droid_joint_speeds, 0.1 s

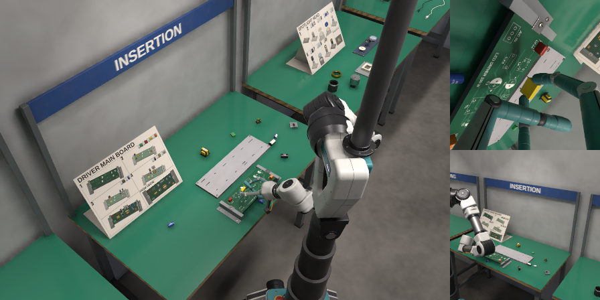R joints -46 25 -26 122 -56 -71 92, 242 -331 82, 55 -53 -65, 54 -37 76, 48, tips 0 53 154, 17 8 202, -18 8 203. Torso joints 524. Base. Camera 365 817 1513, -2 -70 -71, -100 3 0

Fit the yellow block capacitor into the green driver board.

[0.05, -0.02, 0.01, -0.30, -0.20, 0.16, 0.29, 0.81, 0.000, 0.000, 0.000, 0.000, 0.000, 0.000, 0.000, 0.000, 0.000, 0.000, 0.000, 0.000, 0.00]
